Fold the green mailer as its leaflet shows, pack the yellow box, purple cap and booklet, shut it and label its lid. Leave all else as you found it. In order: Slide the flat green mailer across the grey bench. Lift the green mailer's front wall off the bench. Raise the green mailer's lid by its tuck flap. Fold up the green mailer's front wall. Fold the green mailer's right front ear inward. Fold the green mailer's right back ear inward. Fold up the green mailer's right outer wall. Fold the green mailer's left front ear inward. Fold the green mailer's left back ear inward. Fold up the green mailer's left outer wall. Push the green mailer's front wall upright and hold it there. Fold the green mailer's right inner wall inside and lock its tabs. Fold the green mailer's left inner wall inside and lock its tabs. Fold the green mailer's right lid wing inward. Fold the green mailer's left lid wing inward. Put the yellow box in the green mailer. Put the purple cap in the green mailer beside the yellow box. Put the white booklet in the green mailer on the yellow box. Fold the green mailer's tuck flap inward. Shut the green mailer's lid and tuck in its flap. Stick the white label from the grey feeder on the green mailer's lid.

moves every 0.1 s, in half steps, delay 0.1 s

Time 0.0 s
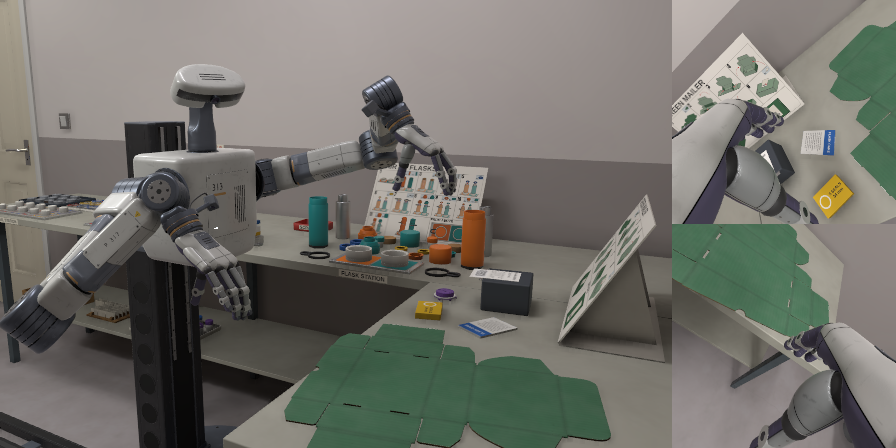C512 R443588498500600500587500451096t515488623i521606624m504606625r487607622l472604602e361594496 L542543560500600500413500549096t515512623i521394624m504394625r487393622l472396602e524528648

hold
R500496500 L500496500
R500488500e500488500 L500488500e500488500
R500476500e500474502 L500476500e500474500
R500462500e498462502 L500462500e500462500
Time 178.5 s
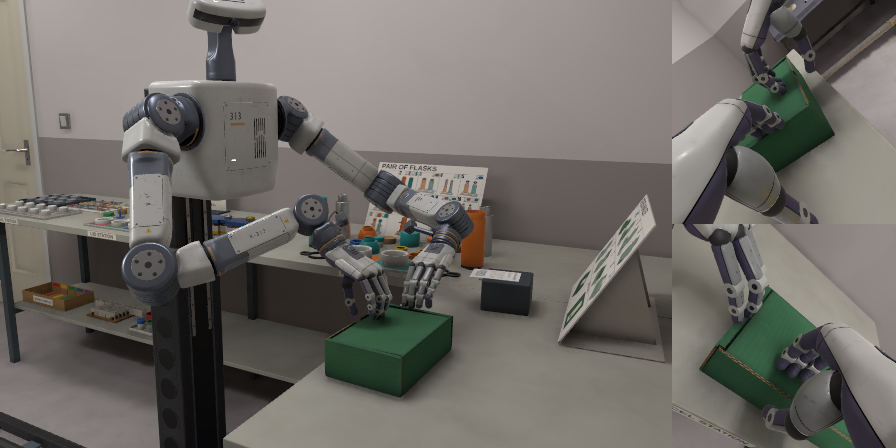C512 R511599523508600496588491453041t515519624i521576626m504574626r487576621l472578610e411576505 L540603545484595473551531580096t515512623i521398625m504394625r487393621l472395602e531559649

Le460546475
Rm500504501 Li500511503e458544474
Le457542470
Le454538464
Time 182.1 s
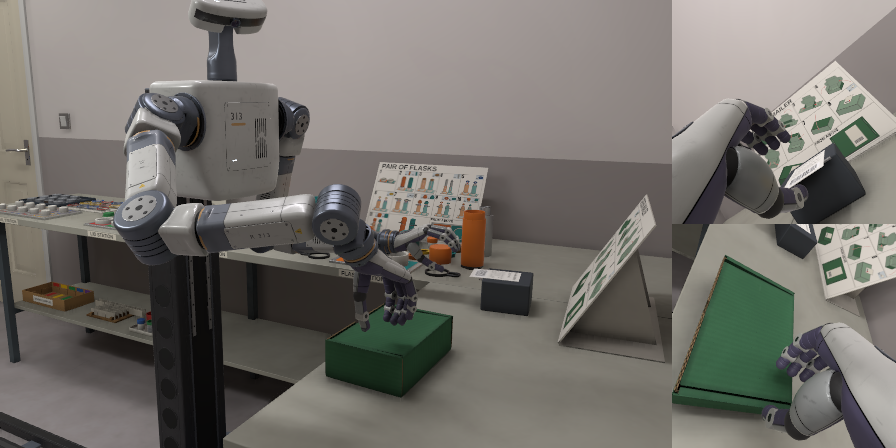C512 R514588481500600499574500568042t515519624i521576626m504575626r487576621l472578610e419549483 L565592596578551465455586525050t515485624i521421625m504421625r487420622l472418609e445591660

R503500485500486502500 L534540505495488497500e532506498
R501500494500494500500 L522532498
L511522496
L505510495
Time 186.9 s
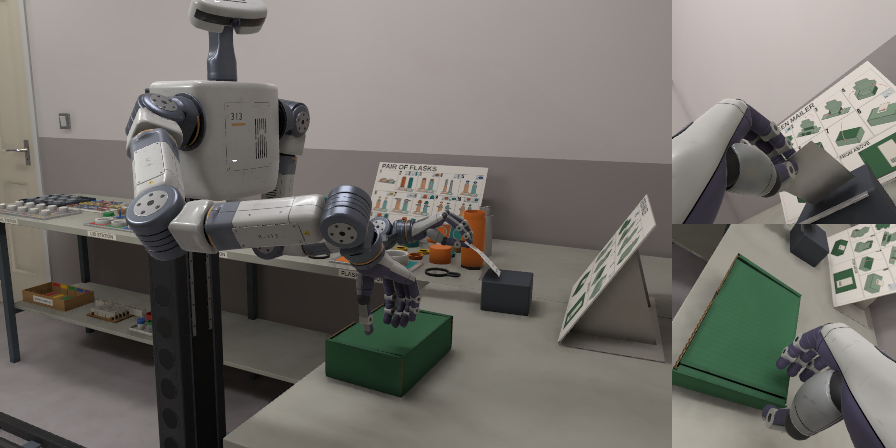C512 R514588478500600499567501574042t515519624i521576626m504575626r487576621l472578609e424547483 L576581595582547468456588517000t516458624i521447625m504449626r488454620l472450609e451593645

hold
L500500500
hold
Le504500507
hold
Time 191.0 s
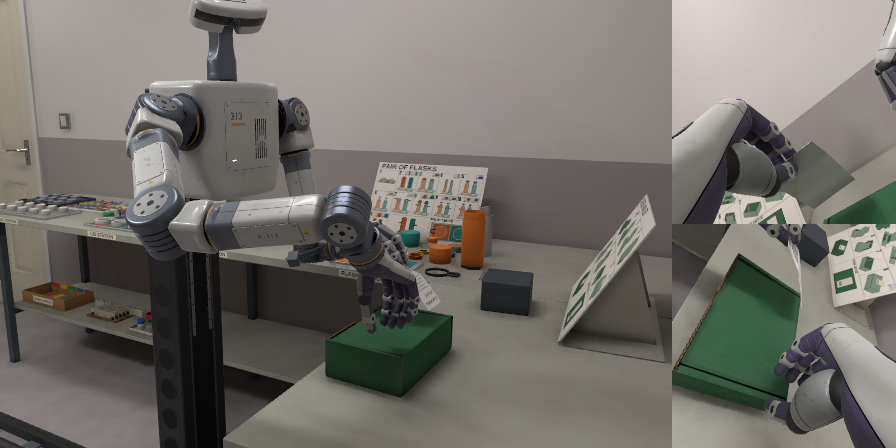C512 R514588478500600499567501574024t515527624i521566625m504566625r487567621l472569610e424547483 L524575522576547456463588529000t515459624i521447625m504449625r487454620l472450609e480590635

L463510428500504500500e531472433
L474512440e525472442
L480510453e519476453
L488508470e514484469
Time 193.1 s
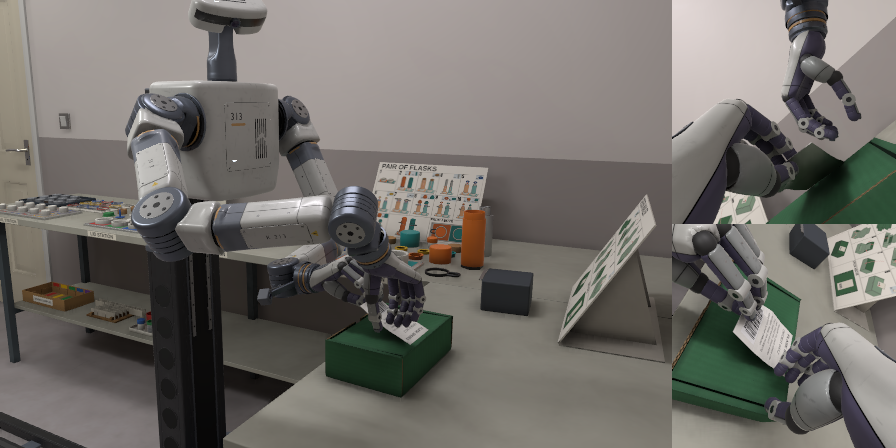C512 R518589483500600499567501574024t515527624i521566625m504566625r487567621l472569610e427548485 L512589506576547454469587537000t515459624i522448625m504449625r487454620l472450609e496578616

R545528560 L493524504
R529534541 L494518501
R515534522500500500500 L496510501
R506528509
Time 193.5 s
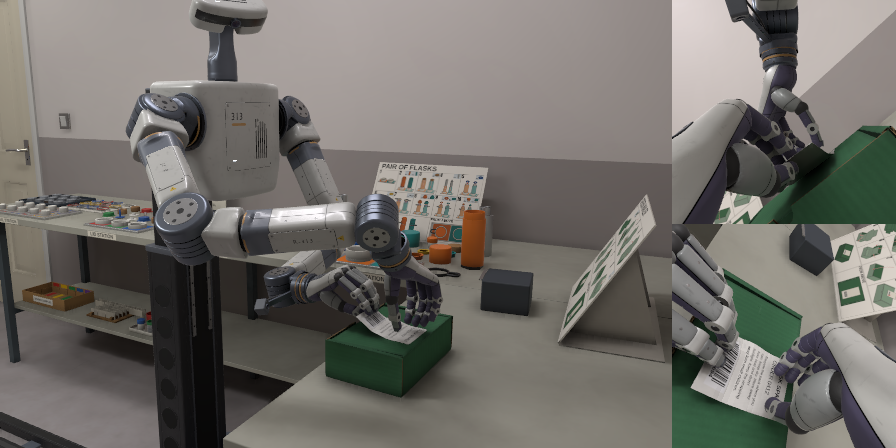C512 R527595495499600499567501574024t515527624i521566625m504566625r487567621l472569610e434551490 L510594507576547454468587537000t515459624i522448625m504449625r487454620l472450609e496578615

R500520502 L500500500
R498514498
hold
Ri500501501m500501501
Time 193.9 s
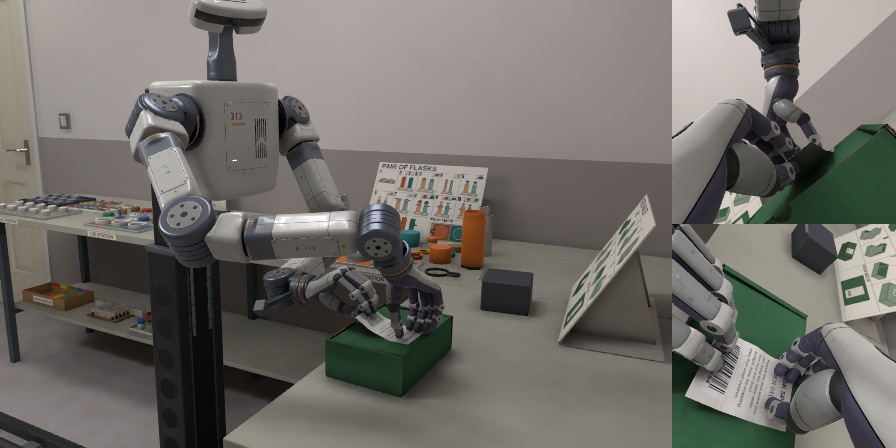C512 R528598497500600499567501574024t515527624i521566625m504566625r487567621l472569610e435552491 L510594507576547454469587537000t515459624i522448625m504449625r487454620l472450609e495579615

hold
Lt500490496
R498514498t500501500
hold
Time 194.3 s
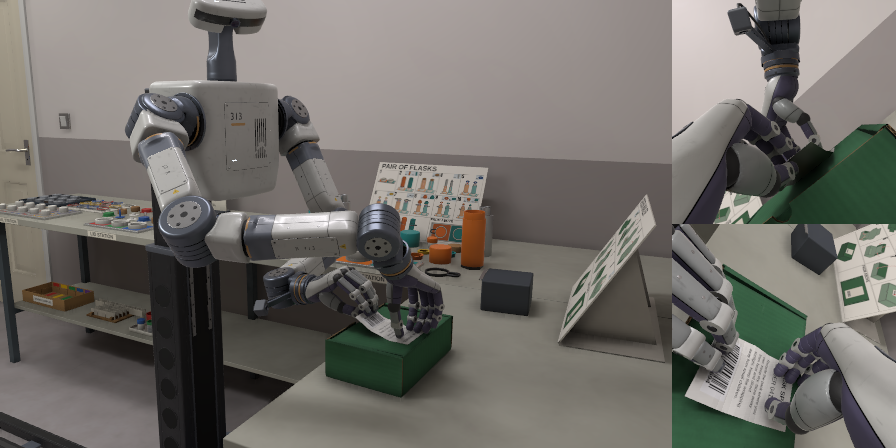C512 R528598497500600499567500574023t515527624i521565625m504566625r487567621l472569610e435553491 L510594507576547454469587537000t515459624i522448625m504449625r487454620l472450609e495579615

hold
hold
Ri500502500m499502501 L502502498
hold
Ri500503501
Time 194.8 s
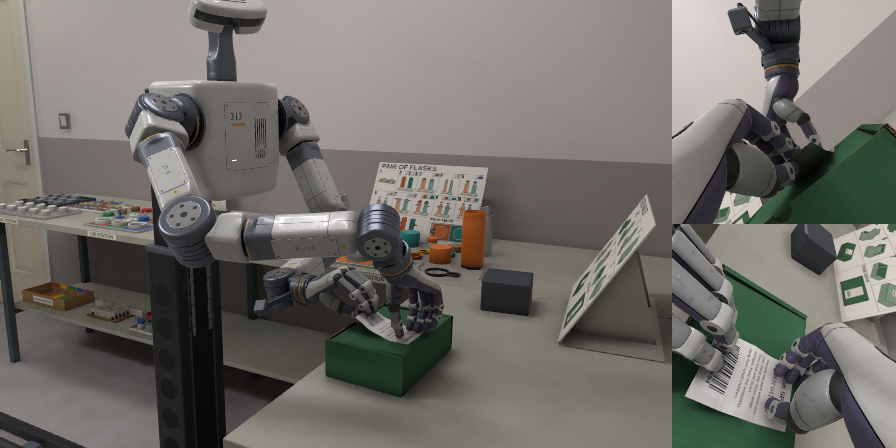C512 R528598497500600499567500574023t515527624i521565625m504566625r487567621l472569610e435553491 L510594507576547454469587537000t515459624i522448625m504449625r487454620l472450609e495579615

Rt500501500m500503502
Lt500492497i499505498
Ri501503501 Lt500496499i499502499m500502499
L502500498t500501500i500499500m500499500r500499500l500499500
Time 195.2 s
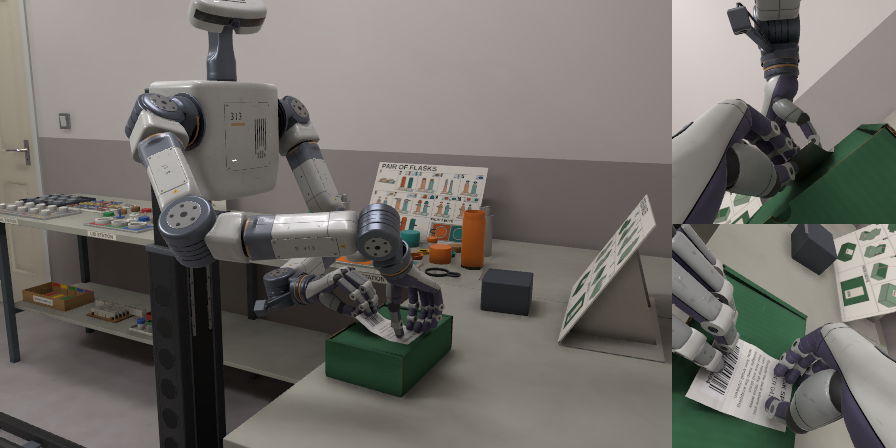C512 R528598497501600499567500574023t515528624i521565625m504565625r487567621l472569610e434553491 L510594507576547454469587537000t515459624i521448625m504449625r487454620l472450609e495579615

Lt500503500i501497500m500497500r500497500l500497500
Ri500504501 Lt500505500i501495500m500495500r500495500l500495500
Rt500499500m500504501 Lt500508500i500493500m500490500r500490500l499488500
Lt500509500m500492500l500490500
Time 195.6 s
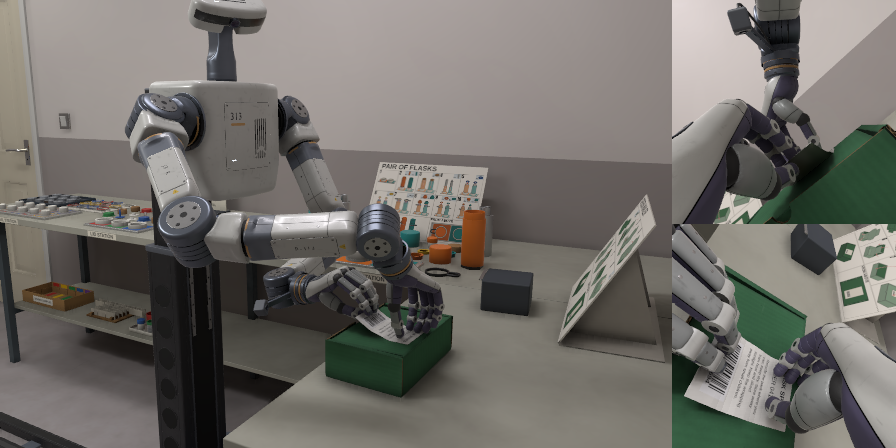C512 R528598497501600499567500574023t515528624i521565625m504565625r487567621l472569610e434553491 L510594507576547454469587537001t515462624i522445625m504447625r488452620l472448609e495579615

Lt500508500r500490501
Li500498501r500493501l501496500
L500500500t499503501r500495501
L500498500
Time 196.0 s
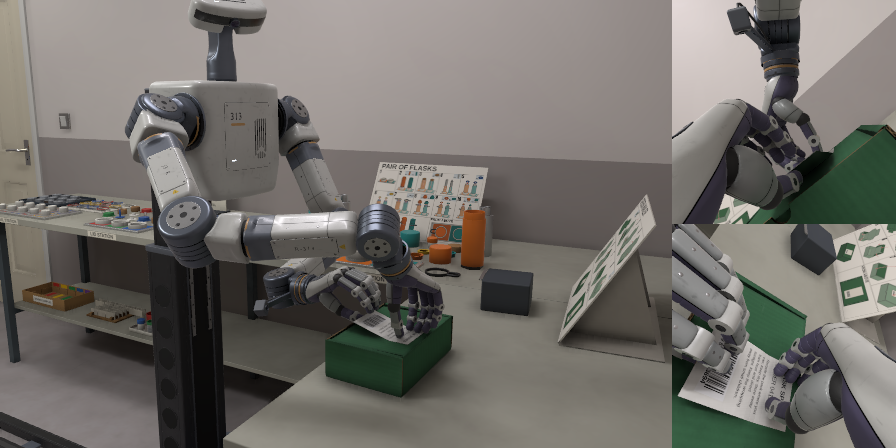C512 R528598497501600500567500574024t515527624i521566625m504566625r487567621l472569610e434553491 L510594507576547454469587537017t516471624i521439625m504439625r487440621l472438609e495579615

Ri500504500 L500498500t498500501
Ri500505500 L502496500
L502496500t499498500
Rm500503502 L500496500
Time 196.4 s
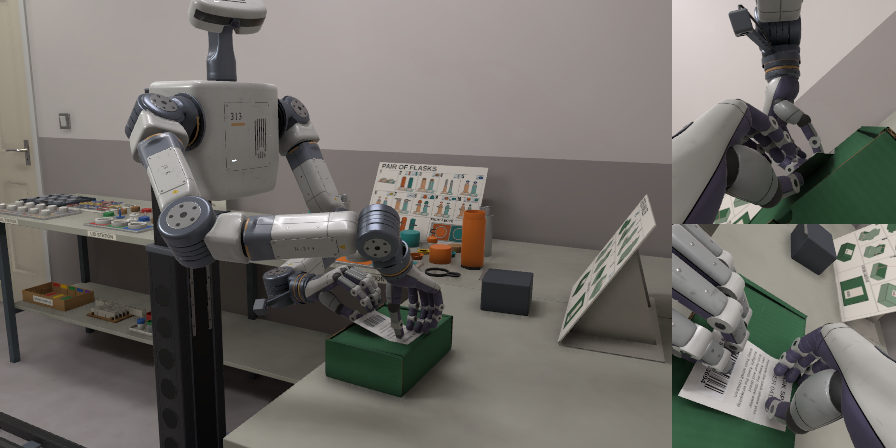C512 R528598496501600499567500574024t515527624i521567625m504567625r487567621l472569610e434553491 L510593507576547454469587537019t515472625i522438626m504439625r487438621l473436609e496579615

Rt500502500i500501500m500502501 L496496503t499498499
Rt500507499i500497500m500499500 L491496506t498498499
Rt501511497i500495499m500498499 L478496513
Rt500511497i500494499 L464494524t498497499
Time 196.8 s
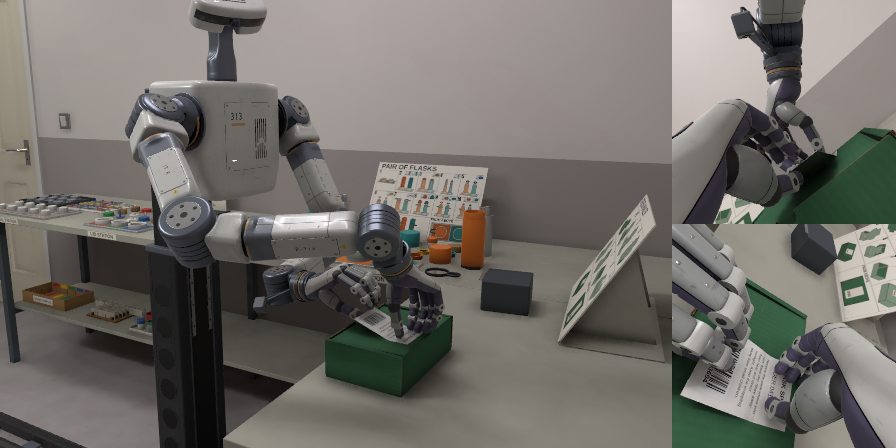C512 R528598497500600499567500574023t516528624i521568625m504566625r487567621l472569610e434553491 L510593507576547454469587537017t515471625i522438626m504439625r487438621l473436609e496579616

Rt500505499i500498500m500499500 L462488542502498508500t500497499
Rt499491502i500503501m500502501 L470482563503496516500t501498500e504518548
Ri500504502m500503502 L486478582505494524500e513518563
L501474596505492527500e514516573
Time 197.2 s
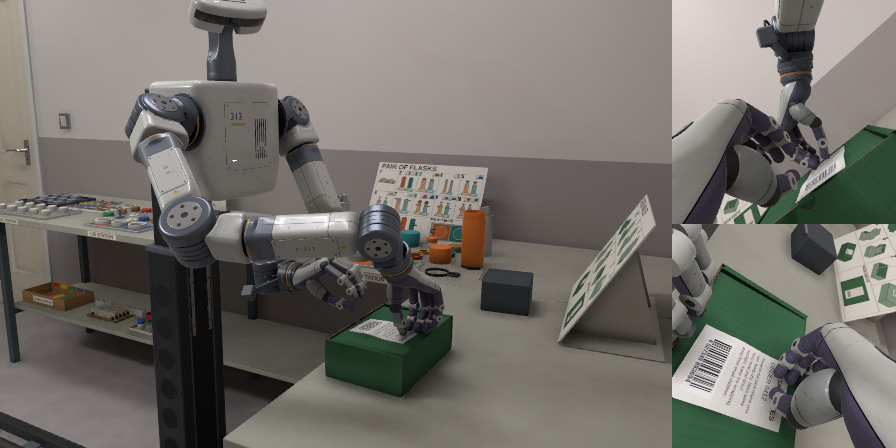C512 R528598497501600500567500574012t516536622i521563624m504564624r487567621l472569610e435553491 L502590516573551455463585537015t514468624i522438626m504439625r487438621l473436609e495582622

Rt499493502i500505502m500503502 L513472597506492531500e515512576
Rt500495501m500503502 L523472593511494533500e519506576
R500510498t500496501i500505501m500503502 L538476578516502531500e532496569
R500504498m500504502 L551482559518508531500e545484560
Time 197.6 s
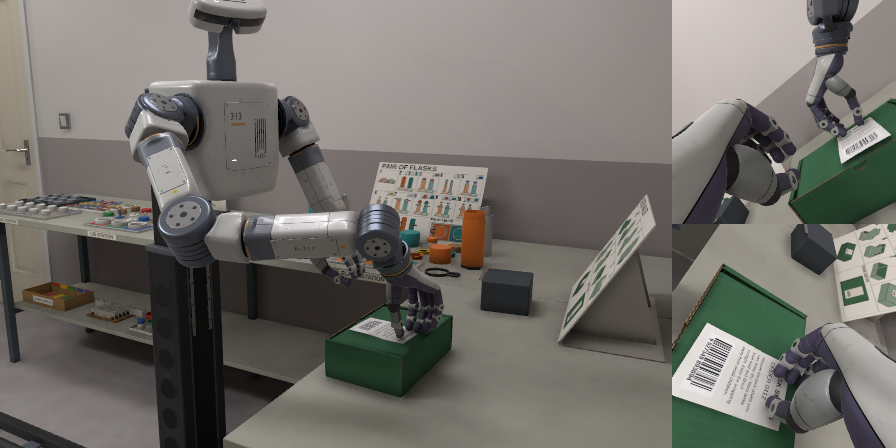C512 R528598497501600499567500574021t515529624i521564625m504565625r487567621l472569610e434553491 L503585537562568462444573539014t514467624i522438626m504439625r487438621l473436609e498584638

R500492500i500506501 L560486543522512528500
R498476500500498502500t500501500m499504501 L560488533523516524500
R491464506i500499500m499501500 L561488529523518522500
R480460512i500497500m500498499 L559490529521518524500e561454539
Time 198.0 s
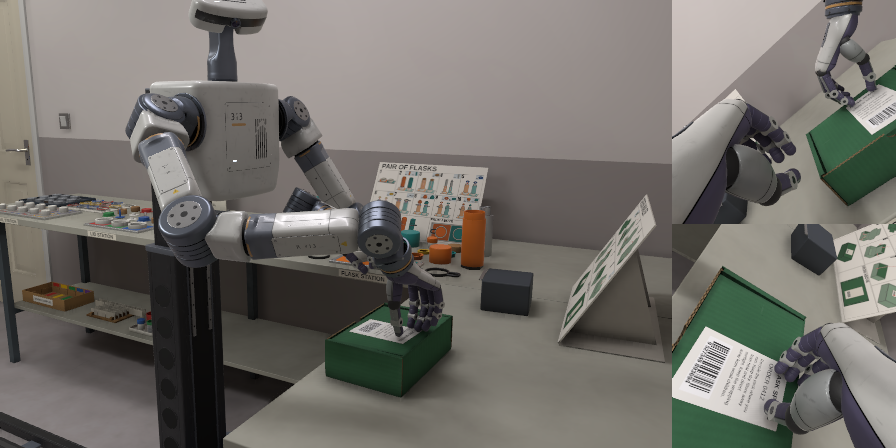C512 R528596497499600499567501575029t515525625i521570626m504569627r487567621l472569610e435552490 L514582547544585469435553554014t514467624i522438626m504439625r487438621l473436609e509580649

R464478524i500496499 L559490529523518524500e560448537
R453500530t500501500 L561490529523518524500e558444535
R464526522 L562492526523518524500
R485542507 L560492525523518524500
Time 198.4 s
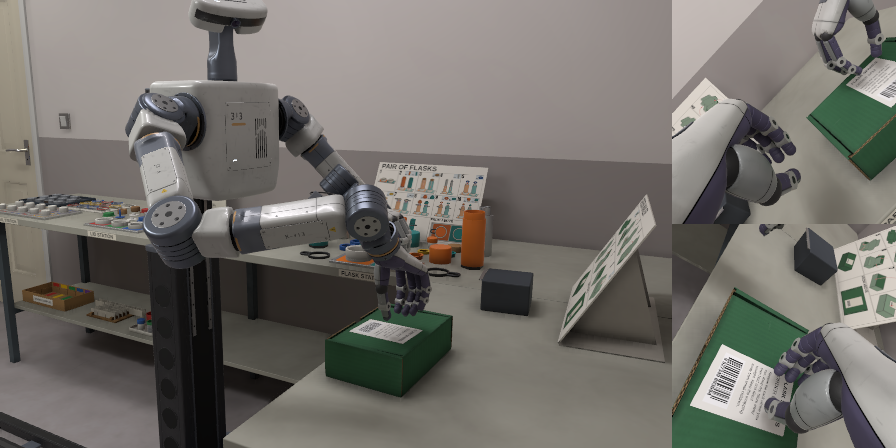C512 R521591501500600499566501575025t515527625i521566625m504567626r487567621l472569610e427553488 L526580554525595479436532570014t514467624i522438626m504439625r487438621l473436609e521569657

R498542502 L556492526521518522500
R500534500 L549494523518516521500
R500520500 L534496518513510516500
L522496510508506511500
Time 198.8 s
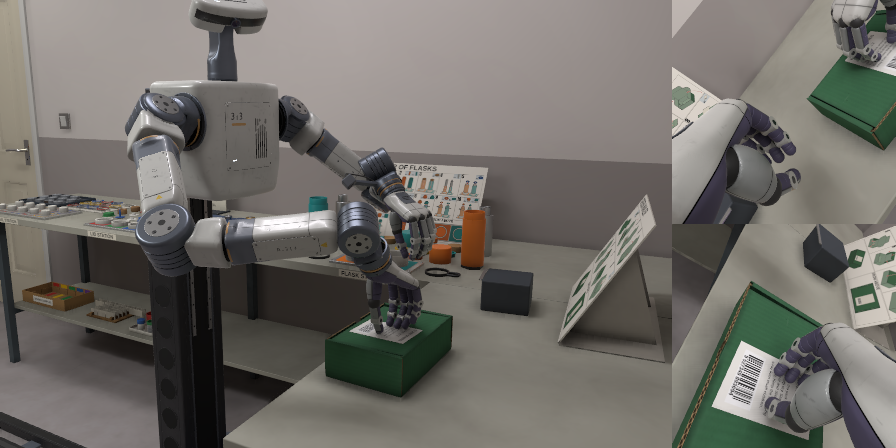C512 R519598502500600500566501575024t515527625i521566625m504566625r487567621l472569610e425556489 L537579559508599492443511581014t514467624i522438626m504439625r487438621l473436609e529559662

L511500502
R500516498i500501500
L502502498500500500500
hold
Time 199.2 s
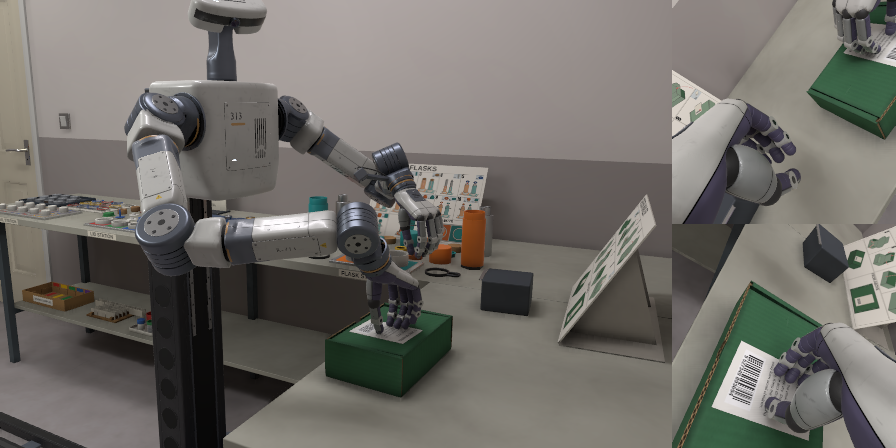C512 R519598502500600499566501575024t515527625i521566625m504566625r487567621l472569610e425556489 L540578561503600495444505583014t514467624i522438626m504439625r487438621l473436609e531557663

R498500498i500501501
R496480499
R480474512
R456480527i500499500
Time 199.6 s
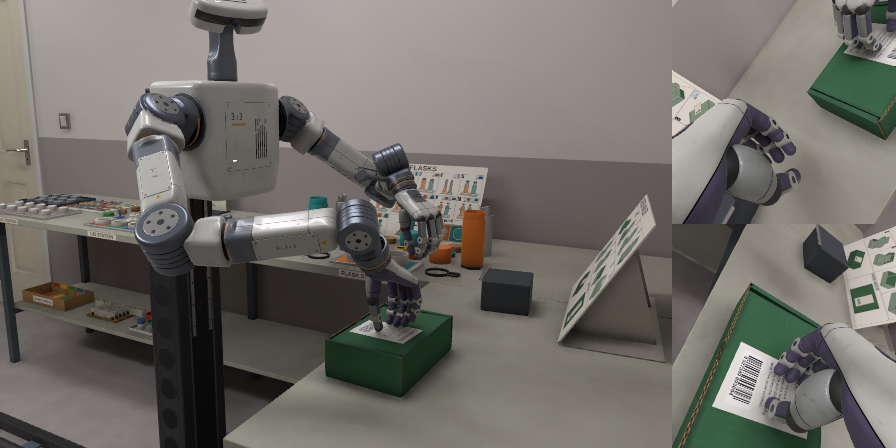C512 R519596502499600499566501575024t515527625i521567626m504567626r487567621l472569610e425555489 L540578561503600496445505583014t514467624i522438626m504439625r487438621l473436609e531557663

R456506527
R476526513
R495532503
R502524500
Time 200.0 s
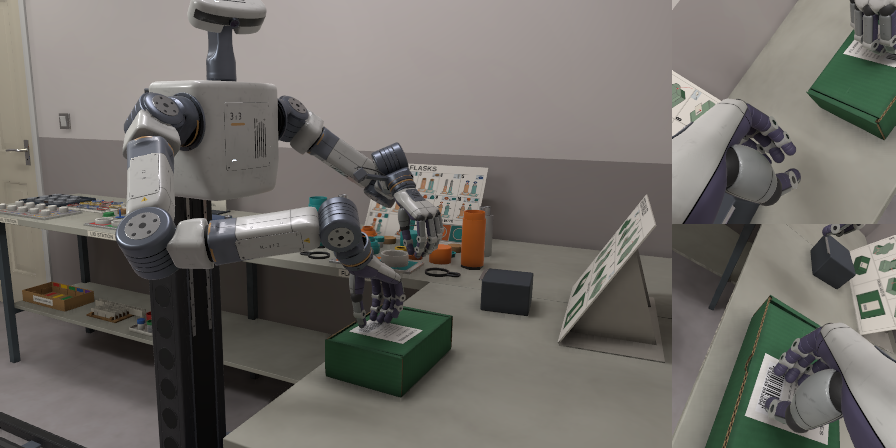C512 R511598507500600499566501575024t515527625i521566626m504567626r487567621l472569610e418557488 L540578561503600495445505583014t514467624i522438626m504439625r487438621l473436609e531557663

R502514500e502498498
hold
R500500498i500502500
R502480498
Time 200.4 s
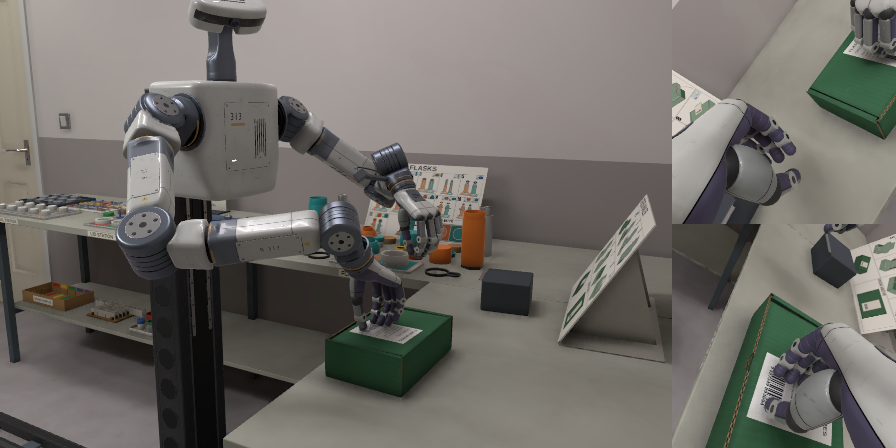C512 R512598507500600500567500575023t515527625i521565625m504565625r487567621l472569610e418557487 L540578561503600495445505583014t514467624i522438626m504439625r487438621l473436609e531557663

R522472485
R544476473
R560490464
R567498460
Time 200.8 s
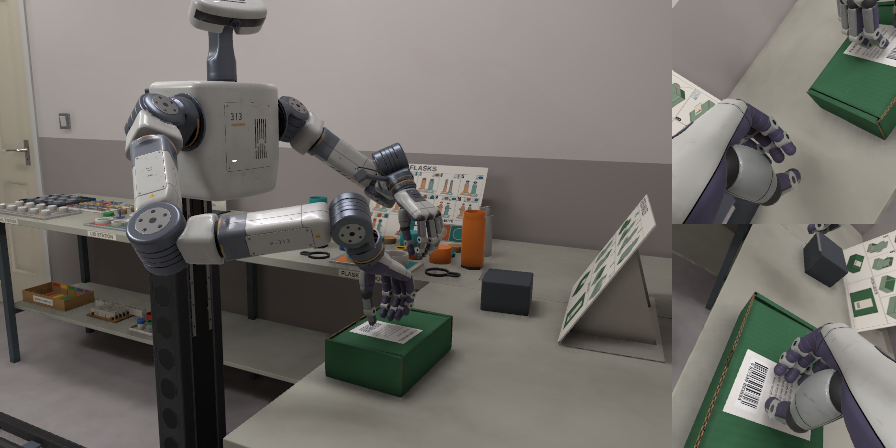C512 R518594503499600500566501575024t515527625i521567625m504567626r487567621l472569610e422555487 L540578561503600496444505583014t514467624i522438626m504439625r487438621l473436609e531557663

R551514469
R524528485
R505530495
R500520500
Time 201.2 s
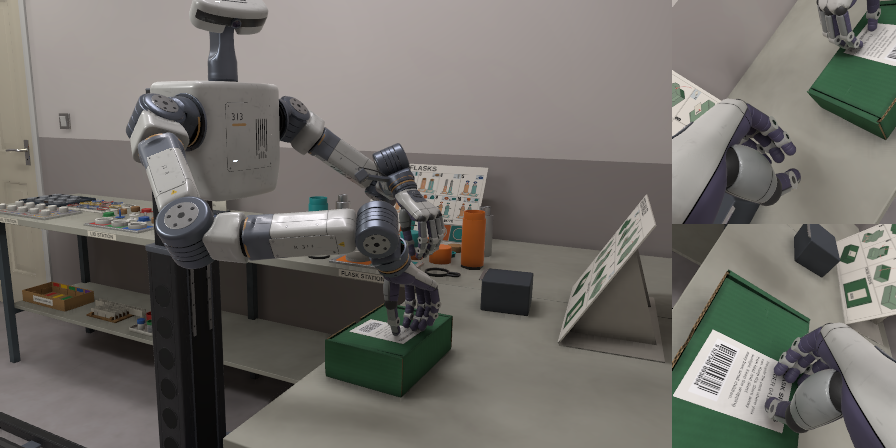C512 R526597498499600500566501575024t515527625i521567625m504566625r487567621l472569610e433553490 L540578561503600496444505583014t514467624i522438626m504439625r487438621l473436609e531557663

R498514498498500500500
hold
hold
R498514498
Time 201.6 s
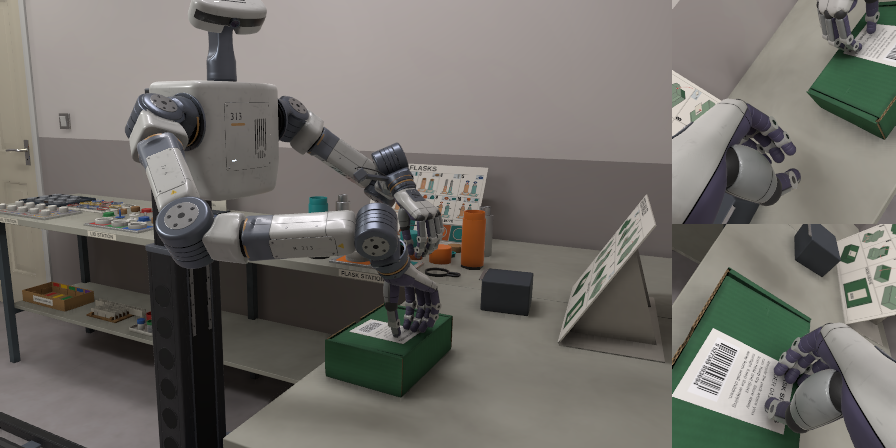C512 R527598498500600499566501575024t515527625i521566625m504565625r487567621l472569610e433553491 L540578561503600495445505583014t514467624i522438626m504439625r487438621l473436609e531557663

hold
R500510498t500501499
R500506498
R498498498i499500500m500502501
R491472494
R482440489500502500500
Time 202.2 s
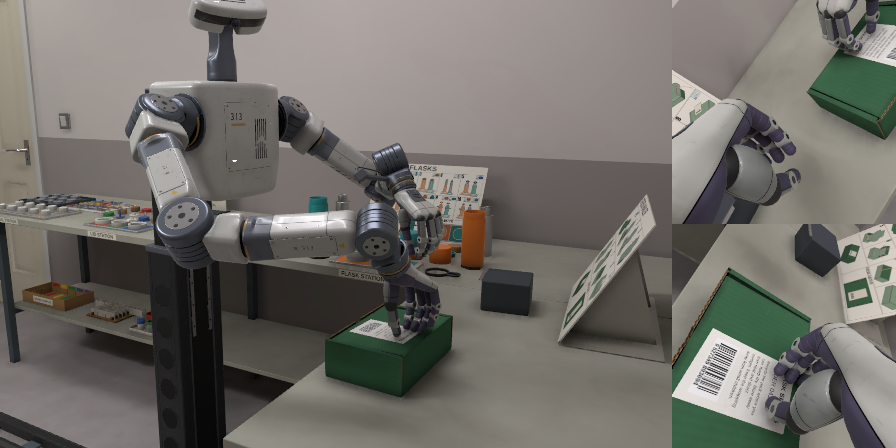C512 R527597498499600499566501575023t515528624i521566625m504566625r487567621l472569610e433553491 L540578561503600495444505583014t514467624i522438626m504439625r487438621l473436609e531557663

R460436473502510498500t500499501i501500500
R436452456504518497500i501500500m500499499
R422470444504522497500
R419474441503522495500e398486469
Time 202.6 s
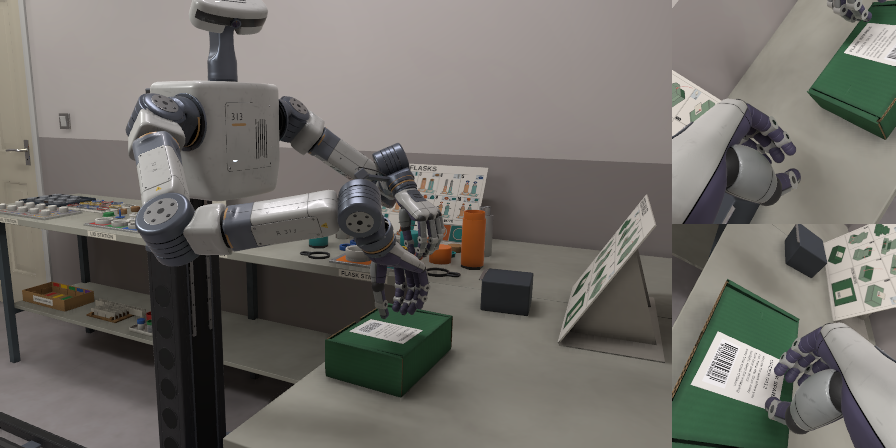C512 R519587492500600500571500570024t515527624i521566625m504567626r487567621l472569610e424550485 L540578561503600495445505583014t514467624i522438626m504439625r487438621l473436609e531557663

R417478443503524495500
R420478445503524495500
R420478445504522497500
R419478443504522497500
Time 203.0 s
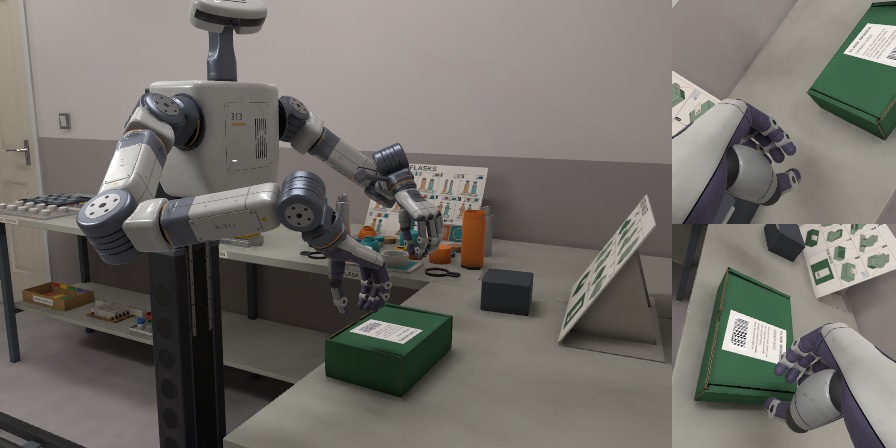C512 R502581480504600502582496557024t515527625i521566625m504566625r487567621l472569610e403547480 L540578561503600495445505583014t514467624i522438626m504439625r487438621l473436609e531557663

R426480445504522497500
R434482454504518497500
R453486467502514498500
R471492479502508498500
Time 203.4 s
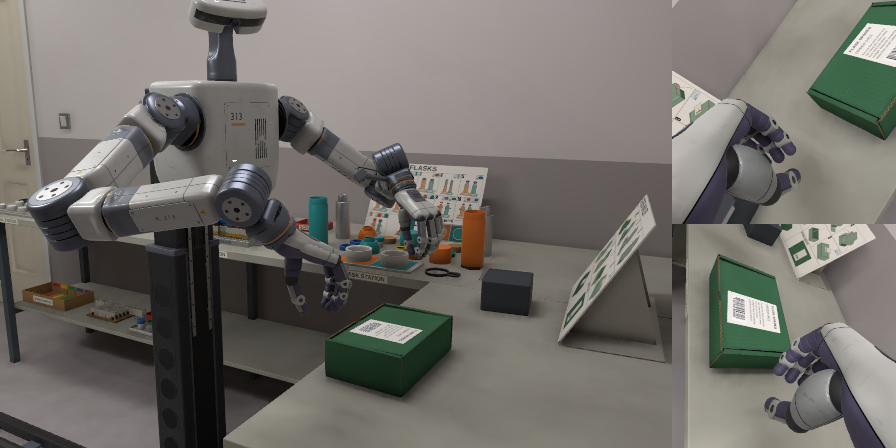C512 R486577469507600503590492544024t515527625i521566625m504566625r487567621l472569610e386542479 L540578561503600495445505583014t514467624i522438626m504439625r487438621l473436609e531557663

R486498491502504500500
hold
R500500498
hold
